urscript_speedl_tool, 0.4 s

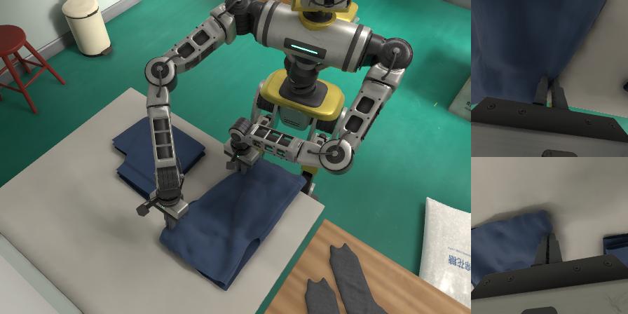R -182 1017 445, -7 98 -21, -80 7 59, 3. L 40 1028 655, 3 100 -3, -80 4 60, 10. Base. Camera 1052, 2 82 57, 100 -2 0

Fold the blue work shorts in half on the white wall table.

speedl(in_tool([0.000, 0.000, 0.000, 0.00, 0.00, 0.00]), a=5) # right
rq_move(255) # right
speedl(in_tool([0.000, -0.001, -0.004, 0.00, 0.00, -0.01]), a=5) # left
rq_move(178) # left
set_base([0.000, 0.000, 0.000])
